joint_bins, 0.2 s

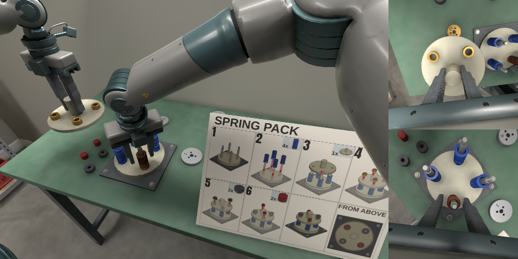R joints 120 -21 -111 92 -74 53 -119, 444 293 86, 17 17 -97, 72 -70 0, 48. L joints -29 107 38 106 107 -94 26, 484 527 191, 0 0 -100, 1 -100 0, 34. Torso joints 639. Base. Head 17 41. Camera 136 30 522, 72 22 -66, 29 -96 0

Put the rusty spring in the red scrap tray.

127 128 128 128 127 128 129 96 128 128 128 128 128 128 128 47 128 128 128 128 128 128
